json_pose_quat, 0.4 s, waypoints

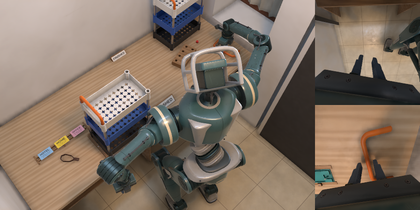R 518 -487 750, -1 -1 -100, 43 -90 0, 33. L 0 443 640, 0 0 -100, 0 -100 0, 27. Base. Camera -572 570 2317, 48 -26 -84, -46 -89 1
{"right": {"position": [0.518, -0.487, 0.750], "rotation": [0.004, 0.976, 0.219, -0.005], "gripper": 0.033}, "left": {"position": [0.000, 0.443, 0.640], "rotation": [0.001, 1.000, -0.002, 0.000], "gripper": 0.027}, "base": [0.000, 0.000, 0.000]}

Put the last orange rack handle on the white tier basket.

{"right": {"position": [0.518, -0.487, 0.729], "rotation": [0.004, 0.976, 0.220, -0.005]}}
